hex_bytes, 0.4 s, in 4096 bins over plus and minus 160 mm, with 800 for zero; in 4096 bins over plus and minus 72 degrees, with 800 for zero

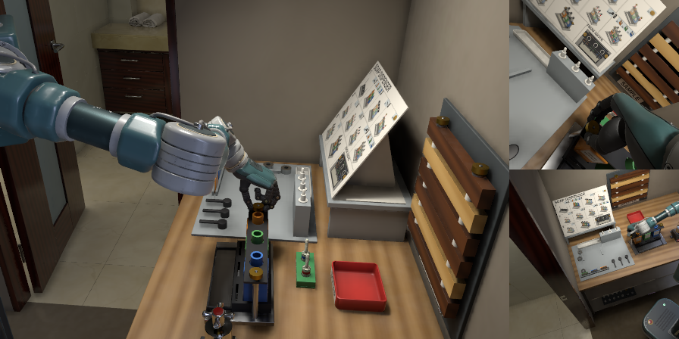R 23 613 960, -1 100 0, 99 1 15, 18, tips 15 30 124, 24 62 125, 6 64 125, -10 40 61, -21 40 55. Base. Camera 750, 1 47 88, 100 -2 0

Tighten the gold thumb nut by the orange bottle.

8008048068067FAD2DF347E36FC85681286381E80588482E8027FD8067F78077FE800800800
